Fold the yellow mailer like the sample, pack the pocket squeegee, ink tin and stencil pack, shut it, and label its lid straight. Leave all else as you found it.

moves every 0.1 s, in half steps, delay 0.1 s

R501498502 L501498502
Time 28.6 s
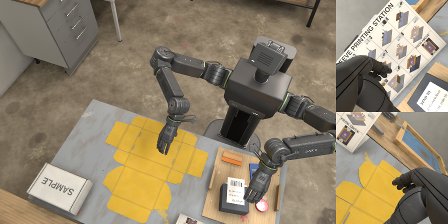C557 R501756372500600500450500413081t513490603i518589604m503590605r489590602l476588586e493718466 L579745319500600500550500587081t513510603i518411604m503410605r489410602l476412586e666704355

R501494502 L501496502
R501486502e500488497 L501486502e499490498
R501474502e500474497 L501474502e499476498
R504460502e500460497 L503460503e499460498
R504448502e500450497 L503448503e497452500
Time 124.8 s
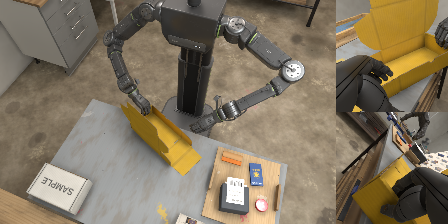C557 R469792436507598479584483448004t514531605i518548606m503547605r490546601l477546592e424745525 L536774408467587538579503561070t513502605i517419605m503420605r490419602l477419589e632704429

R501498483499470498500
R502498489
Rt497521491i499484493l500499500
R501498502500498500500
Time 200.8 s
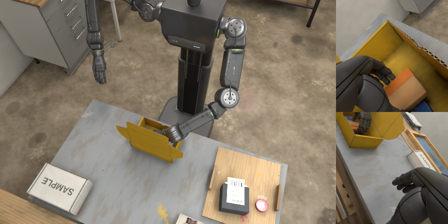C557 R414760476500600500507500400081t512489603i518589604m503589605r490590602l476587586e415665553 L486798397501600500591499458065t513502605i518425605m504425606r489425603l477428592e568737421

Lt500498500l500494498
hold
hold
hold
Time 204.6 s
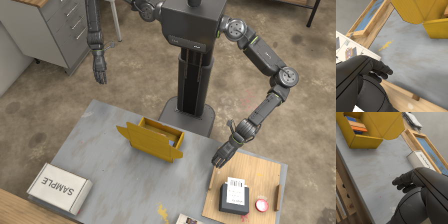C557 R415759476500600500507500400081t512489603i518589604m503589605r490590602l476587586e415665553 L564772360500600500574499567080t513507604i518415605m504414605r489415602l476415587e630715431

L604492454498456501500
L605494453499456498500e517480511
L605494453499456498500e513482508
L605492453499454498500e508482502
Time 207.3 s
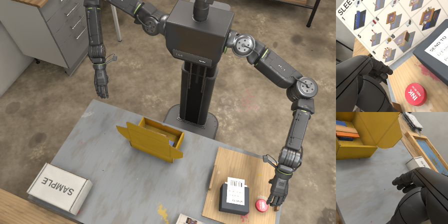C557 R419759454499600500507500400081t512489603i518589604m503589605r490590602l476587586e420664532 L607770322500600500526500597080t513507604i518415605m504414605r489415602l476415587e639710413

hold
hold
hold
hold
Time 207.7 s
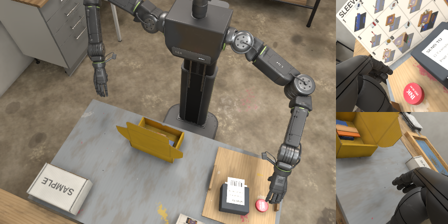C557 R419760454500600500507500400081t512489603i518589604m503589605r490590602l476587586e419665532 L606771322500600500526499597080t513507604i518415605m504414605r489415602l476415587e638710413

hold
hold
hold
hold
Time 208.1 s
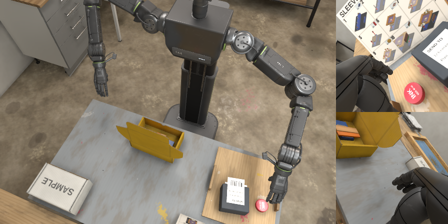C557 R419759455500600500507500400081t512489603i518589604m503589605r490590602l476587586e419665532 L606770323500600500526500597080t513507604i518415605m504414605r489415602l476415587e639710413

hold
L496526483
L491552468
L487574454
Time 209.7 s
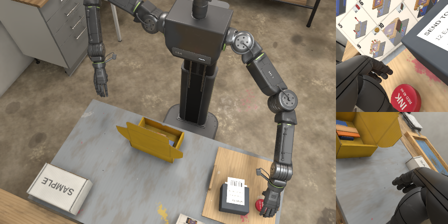C557 R419759455500600500507500400081t512489603i518589604m503589605r490590602l476587586e419665532 L604793313500600500526500597080t513507604i518415605m504414605r489415602l476415587e622725405

L499548503
L499530503
hold
hold
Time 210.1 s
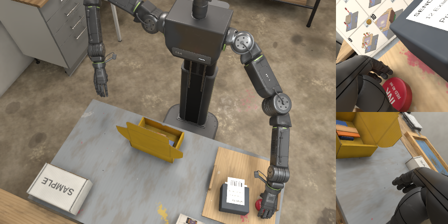C557 R419759455500600500507500400081t512489603i518589604m503589605r490590602l476587586e419665532 L604800313500600500526500597080t513507604i518415605m504414605r489415602l476415587e618728404

L501500502
hold
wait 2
Lt500493501i500506500m500505500r500504500l500502501
hold
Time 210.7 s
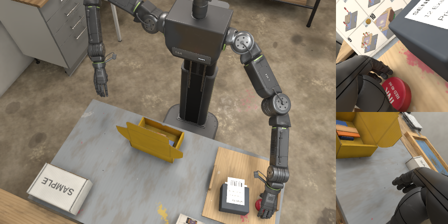C557 R419759455500600500507500400081t512489603i518589604m503589605r490590602l476587586e419665532 L604800313500600500526500597077t513505604i518416605m504415605r489415602l476415587e617728404

Lt500494500i500505500r500504500l500502501
Lt500496500i500505500m500505500r500504500l500502501
L502498503t500496500i500505500m500505500r500504500
Lt500495500i500505500m500505500r500505500l500502501
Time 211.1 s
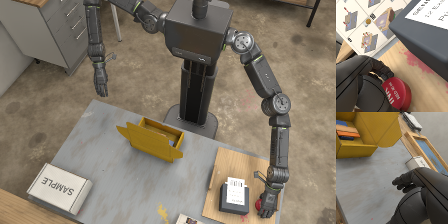C557 R419759455500600500507500400081t512489603i518589604m503589605r490590602l476587586e419665532 L604800313500600500526500597064t513498605i518424605m504420605r489421602l476418589e617728404

Lt500495500i500505500m500505500r500505500l500502501
Lt500496500i500505500m500505500r500505500l500502501
Lt500496500i500505500m500505500r500505500l500503501
Lt500496500i500505500m499505500r500505500l500504502
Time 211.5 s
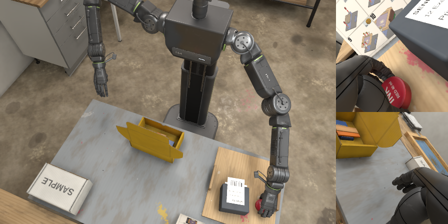C557 R419759455500600500507500400081t512489603i518589604m503589605r490590602l476587586e419665532 L604800313500600500526500597054t513494605i518429605m504425605r489426602l476420590e618728404

Lt500501500i499500500m499505500r500505500
Lm500505500r500505500l500506501
Lt500497500i500501500m500501500r500504500l500510501
Lt500488500i500506500m500501500
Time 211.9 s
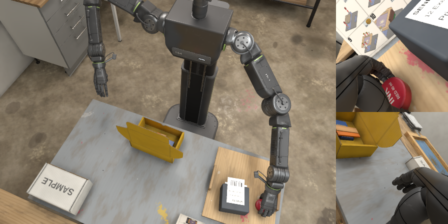C557 R419759455500600500507500400081t512489603i518589604m503589605r490590602l476587586e419665532 L604800313500600500526500597053t513495605i517430605m503429605r489433602l477428592e618728404

Lt501481498i500509499m500502499
Lt501480498i500510499m500504499
Li500511499m500506499r500503499l500501500
Li500512499m500507499l500502500
hold
Lt500482497
hold
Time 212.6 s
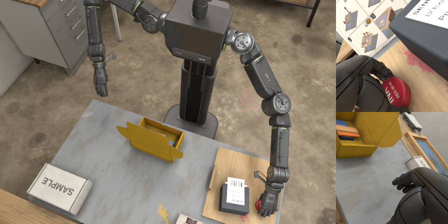C557 R419759455500600500507500400081t512489603i518589604m503589605r490590602l476587586e419665532 L604800313500600500526500597049t513492605i518431605m503429605r489435602l477434592e618728404

hold
L501486502
L501464502
L501434502
L499410503
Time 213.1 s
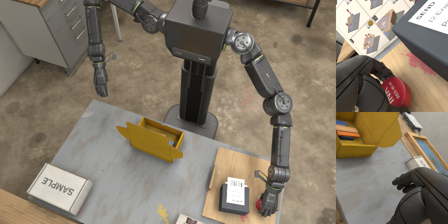C557 R419759455500600500507500400081t512489603i518589604m503589605r490590602l476587586e419665532 L604795313500600500526500597049t513492604i518431605m503429605r489435602l477434592e621726404

L499392503
L501386504e544446505
L501404504
L501440502
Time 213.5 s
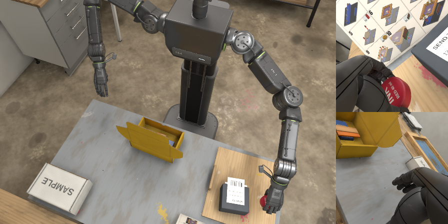C557 R419759455500600500507500400081t512489603i518589604m503589605r490590602l476587586e419665532 L604779313500600499526501597049t513492604i518431605m503429605r489435602l477434592e627719406

L501474502
L501492502
hold
hold
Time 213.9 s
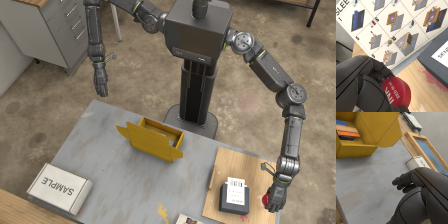C557 R419759455500600500507500400081t512489603i518589604m503589605r490590602l476587586e419665532 L604774313500600500526500597049t513492604i518431605m503429605r489435602l477434592e629716406

L472498530500504500500
L441498560500510500500
L419498581500514500500
L414498587500514500500
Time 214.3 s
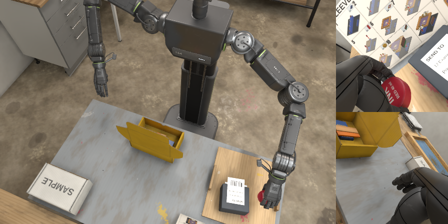C557 R419759455500600500507500400081t512489603i518589604m503589605r490590602l476587586e419665532 L597774320500600499530501595049t513492604i518431605m503429605r489435602l477434592e634715410

L412500588501514502500
L410500589501514502500
L410498589501516502500
L410498589503516501500
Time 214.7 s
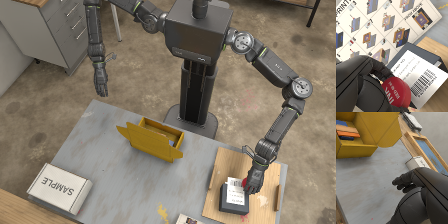C557 R419759455500600500507500400081t512489603i518589604m503589605r490590602l476587586e419665532 L582774335500600499538501593049t513492604i518431605m503429605r489435602l477434592e637714413

L410498589503516501500
L409498588501514502500
L411498587500514500500e490514495
L411498587500514500500t499481498i499511499m501506500r501502500e485516491
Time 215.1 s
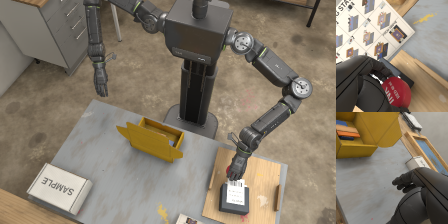C557 R419759455500600500507500400081t512489603i518589604m503589605r490590602l476587586e419665532 L566774349500600500546500589049t513492604i518431605m503429605r489435602l477434592e637715414

L410498585500516500500
L409500583501516502500
L406500580501516502500
L404498577501514502500
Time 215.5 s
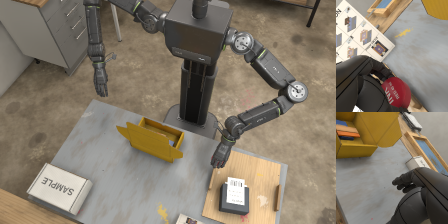C557 R419759455500600500507500400081t512489603i518589604m503589605r490590602l476587586e419665532 L553774362500600500553500585049t512492605i517432605m504429606r489434602l477434592e634718412

L402498573500514500500
L400498570500516500500
L398498566500516500500e427546471
L397498565501516502500
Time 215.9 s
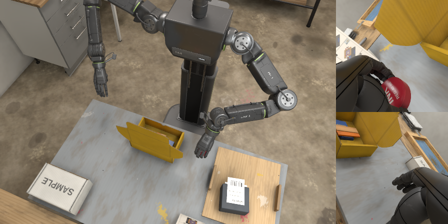C557 R419759455500600500507500400081t512489603i518589604m503589605r490590602l476587586e419665532 L533774375500600500561500579049t512492605i517432605m504429606r489434602l477434592e622729408

L394498561501516502500t502481498i499510499m500506499
L393496560501516502500
L393498560500516500500e400534479
L393496560500514500500e399512470
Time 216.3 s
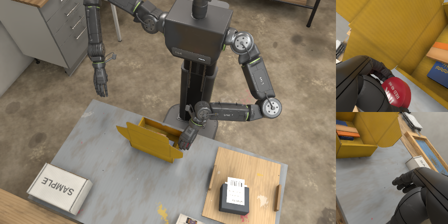C557 R419759455500600500507500400081t512489603i518589604m503589605r490590602l476587586e419665532 L515774385500600500568500574049t513492605i517431605m503429605r490434602l477434592e607736404

L394498561500514500500e396486461
L395498559498516501500e394466454
L395498559499516503500e392458458
L397496558501516502500e387456466
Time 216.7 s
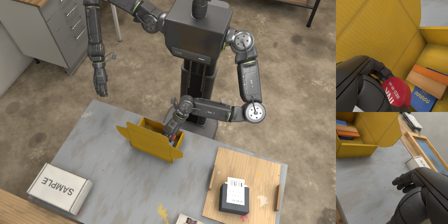C557 R418760455500600500507500400081t512489603i518589604m503589605r490590602l476587586e419665532 L498774394500600500573500568049t513492605i517431605m503429605r490435602l477434592e593734398

L397496558501516502500e384462480
L399502558500514500500e389480498
L411522551498512501500
L429540541498510501500
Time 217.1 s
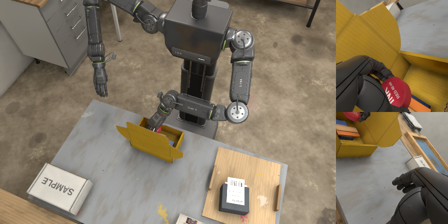C557 R418760455500600500507500400081t512489603i518589604m503589605r490590602l476587586e419664532 L478775405500600500579500561049t513492605i517431605m503429605r490435602l477434592e569728395

L458538527
L483522514501504502500
hold
hold
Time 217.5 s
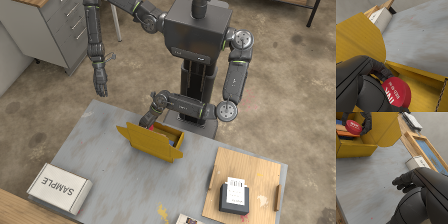C557 R418759455500600500507500400081t512489603i518589604m503589605r490590602l476587586e419664532 L472780408500600500581500558049t513492605i517431605m503429605r490435602l477434592e564731398

L503498501
hold
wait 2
L504498499
hold
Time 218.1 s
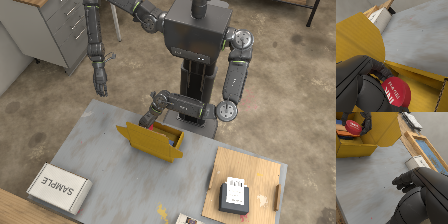C557 R418760455500600500507500400081t512489603i518589604m503589605r490590602l476587586e419664532 L472780408500600500581500558049t513492605i517431605m503429605r490435602l477434592e564731398

Lt499481498
hold
hold
L502524503
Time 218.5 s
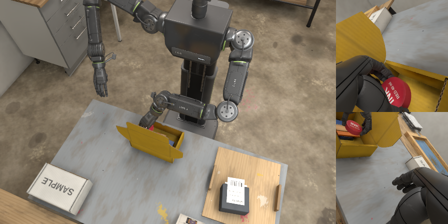C557 R418759455500600500507500400081t512489603i518589604m503589605r490590602l476587586e419664532 L473780408500600500581500558049t512492605i517431605m503429605r489434602l477434592e564731398

L502552503
L502572503
L502578503e494528520
L502572503
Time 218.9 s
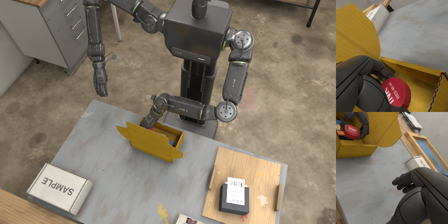C557 R418759455500600500507500400081t512489603i518589604m503589605r490590602l476587586e419664532 L472789408500600500581500558049t512492605i517431605m503429605r489434602l477434592e564736401

L504562502
L503548501
L503534501
L503518501t501481498r500501500
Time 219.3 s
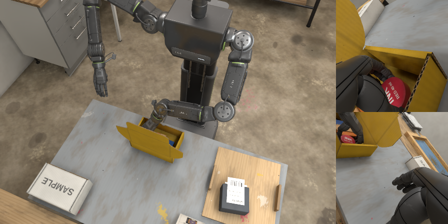C557 R418760455500600500507500400081t512489603i518589604m503589605r490590602l476587586e419664532 L472799408500600500581500558049t512492605i517431605m503429605r489434602l477434592e564739404

hold
hold
hold
L503500501t501486498i500508499m500505499
Lt500495500i500503500m500502500r500501500
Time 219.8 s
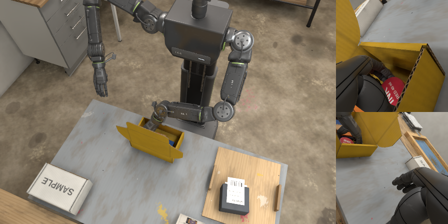C557 R418760455500600500507500400081t512489603i518589604m503589605r490590602l476587586e419664532 L472801408500600500581500558049t513492605i517431605m503429605r489434602l477434592e564740404

Lt500501500i500499500m500499500r500499500l500499500
Lt500501500m500498500r500498500l500498500
Lt500501500i500498500m500498500r500497500l500497500
Lt500502500i500497500m500497500r500497500l500497500
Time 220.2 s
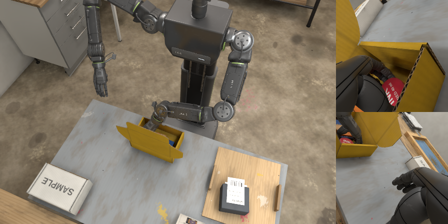C557 R418760455500600500507500400081t512489603i518589604m503589605r490590602l476587586e419664532 L472801408500600500581500558053t513494605i517430605m503427606r489432602l477433592e564740404

Lt500505500i500494500m500495500r500493500l500494500
Lt500508500i500491500m500492500r500487500l500488498
Lm500494500
Ll500493498
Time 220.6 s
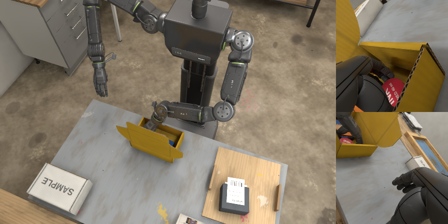C557 R418760455500600500507500400081t512489603i518589604m503589605r490590602l476587586e419664532 L472801408500600500581500558068t513501605i517421606m503420606r489421602l477421590e564740404

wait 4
L502494503
L502476503
L503452501
L503424501e501468476
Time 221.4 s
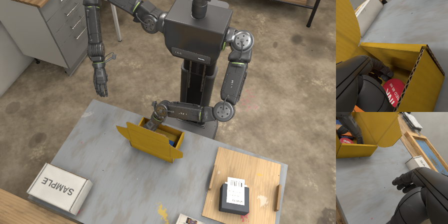C557 R418760455500600500507500400081t512489603i518589604m503589605r490590602l476587586e419664532 L472799408500600500581500558070t513503605i517420606m503419606r489419602l477420590e564739403

L503404501e498458471
L503392501e496452469
L503394501
L503424501
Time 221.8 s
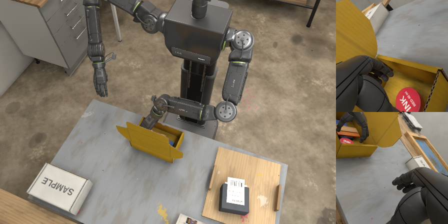C557 R418760455500600500507500400081t512489603i518589604m503589605r490590602l476587586e419664532 L472783408499600500581500558070t513503605i517420606m503419606r489419602l477420590e564731398

L503460501
hold
hold
hold
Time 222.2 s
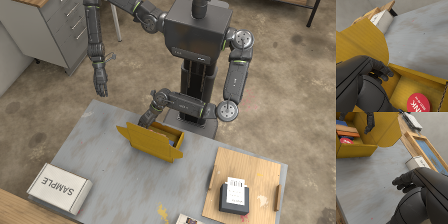C557 R418760455500600500507500400081t512489603i518589604m503589605r490590602l476587586e419664532 L472776408500600500581500558070t513503605i517420606m503419606r489419602l477420590e564729397

hold
Li500499500
Lt500502500i500497500m500499500
Lt500505500i500494500m500496500r500497500l500497499
Lt500507499i500493499m500493500r500494500l500495498
Lt500506499i500495499m500492500r500492500l500494497
Li500497499l500495497
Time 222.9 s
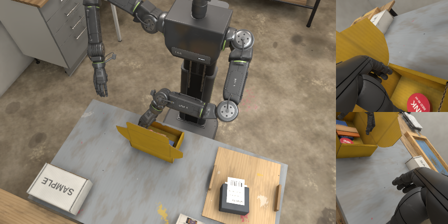C557 R418759455500600500507500400081t512489603i518589604m503589605r490590602l476587586e419664532 L472776408500600500581500558081t513508604i517413605m503414606r489414602l477417588e564729397

hold
hold
hold
B496498498
B486491494
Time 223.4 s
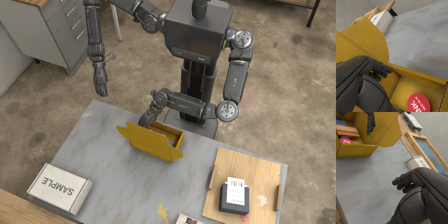C557 R418760455500600500507500400081t512489603i518589604m503589605r490590602l476587586e419664533 L472776408500600500581500558081t513511603i517411604m503410606r489410602l477415587e564729398

B474484489
L500496514497500499500 B468481487
B472483488
L502498503 B483489493
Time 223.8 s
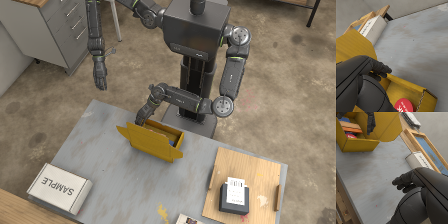C557 R415759473500600499504499400081t512489603i518589604m503589605r490590602l476587586e419664551 L468776424500600500583500555081t513511603i517411604m503410606r489410602l477414587e558729411

hold
hold
hold
hold
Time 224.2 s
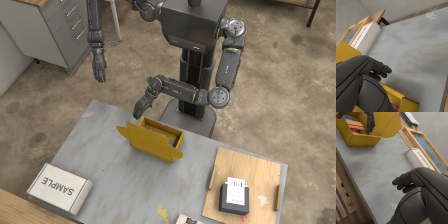C557 R414759475500600500503500400081t512489603i518589604m503589605r490590602l476587586e418664552 L467776426500600500584500555081t513511603i517411604m503410606r489410602l477414587e558729412

hold
hold
hold
hold
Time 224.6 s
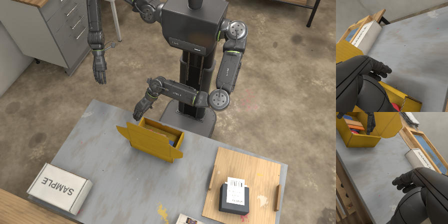C557 R414759477500600499503499400081t512489603i518589604m503589605r490590602l476587586e418664553 L466776428500600499584500555081t513511603i517411604m503410606r489410602l477414587e557729412

hold
hold
hold
hold
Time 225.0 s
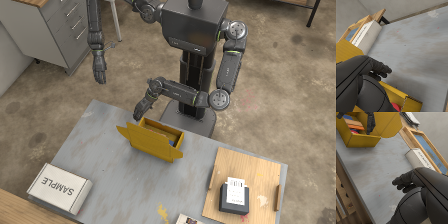C557 R414760476500600500503500400081t512489603i518589604m503589605r490590602l476587586e418664553 L467776427500600500584500555081t513511603i517411604m503410606r489410602l477413586e557729412

R506498498498498501500 L507498500500502500500t500498501i500501500m500501500l499501501
R525492470493488505500 L527498483497514502500t500489501i500506501m500506499r500506500l500505503
R549484441487476506500 L550498467495528503500t500484501i500511501m500512500r500512500l500510504
R565478419481468511500 L568500454495536506500i500510500m500511500r500512500l500509504
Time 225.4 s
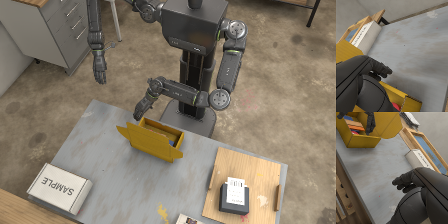C557 R416759473499600498507498400081t512489603i518589604m503589605r490590602l476587586e417667552 L468776426499600499586501551076t513504604i517417606m503414605r489414602l477416588e562728410

R573474409478466513500 L576498451495540506500t500489500m500512500r500512500l500508503
R575474405473468514500 L577498450495542506500t500494500i500507499m500512500r500512500l500509501e599460474
R575474402470470514500 L576498451493542505500t500493500i500510500m500511500r500510500l500507501e594452477
R577474401468474513500 L575498450493542505500t500493500i500502500m500501500r500503500l500502500
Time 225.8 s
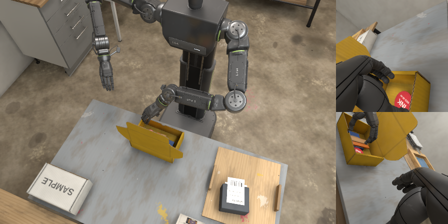C557 R426756459494599486524488404081t512489603i518589604m503589605r490590602l476587586e413677551 L479776418496600496595505532053t513492604i517426605m503427605r489428602l477427592e575725406

R579474400465480513500 L575498450493542505500t501477496i500509499m500503499r500502500l500501500
R579472400464488511500 L575498450495542506500t500499500i500503500m500502500r500502500l500502500
R579472400463492507500 L577498450495542506500t501488498i500511499m500508499
R579474400462498502500 L577498450495542506500t499510501i500499500m500501500
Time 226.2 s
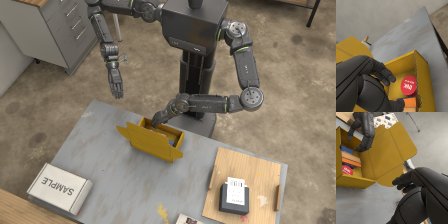C557 R439751442490594467538473412081t512489603i518589604m503589605r490590602l476587586e409698544 L491776409492599493599509507030t513477603i517435605m503433605r489433602l477431592e590716404

R578474398463502499500 L577498450495542506500
R578474398463508497500 L573498448493540505500
R578474398463512492500 L571500447492540506500
R579476400463516489500 L564512455493538507500
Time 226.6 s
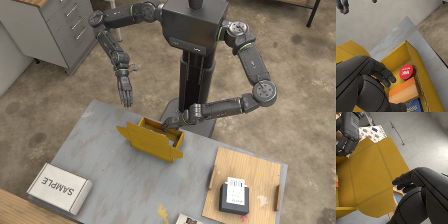C557 R453746421489583446537453420081t512489603i518589604m503589605r490590602l476587586e414728526 L506776399486599492597512479039t512486604i517435605m503434605r489434602l477432592e602705404

R579476400465520485500 L555530466495532506500
R575478402467524484500 L537546479498522504500e509540513
R572480405470526482500 L520556491
R560484411472528481500e632590414 L506562498
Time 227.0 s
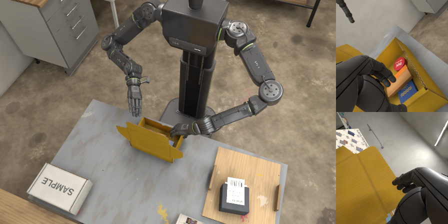C557 R466742403488572431524435428081t512489603i518589604m503589605r490590602l476587586e432750510 L514782393482598492592514463040t512486604i517434605m503434605r489434602l477432592e606711407

R547490418476532480500e635572424 L501560502
R534494427479534481500e631556436 L500542503
R524498434483536483500e620540442
R518502438486538483500e604522443
